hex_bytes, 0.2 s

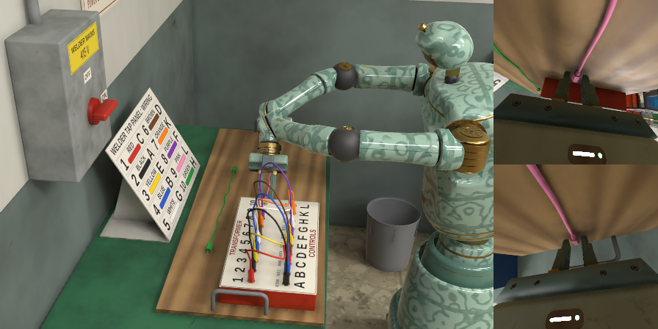R 113 961 1973, 11 71 70, -99 0 15, 22. L 65 961 1570, -7 77 -64, 99 0 -11, 22. Base. Camera 993, 0 48 88, 100 -1 0

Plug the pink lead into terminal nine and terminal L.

7FD7FD803800800800FFF7F77FA809800800800FFF800800800
